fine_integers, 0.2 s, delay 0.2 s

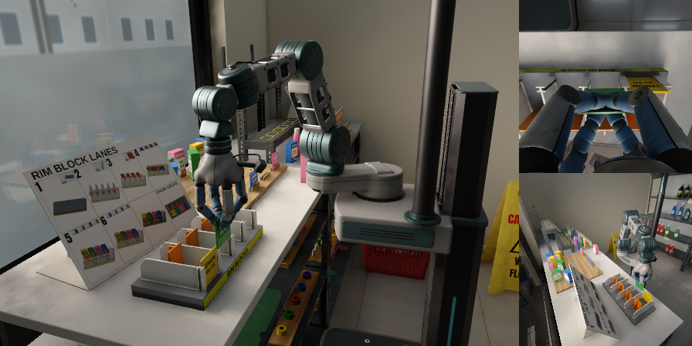R 374 441 1012, 1 1 -100, 72 69 1, 3, tips 0 -11 155, 11 0 156, 0 11 157, -11 0 157. Base. Camera 5 1202 1395, 32 -89 -31, -94 -33 -4
37356,44075,101169,12361,28830,119,293,0,-1089,15532,1083,0,15647,0,1104,15664,-1104,0,15651,0,0,0

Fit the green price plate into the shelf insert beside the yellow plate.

37362,44090,100634,12352,28836,130,0,0,1275,13854,-2772,0,12488,0,-2754,12460,2742,0,12455,6,1,-1
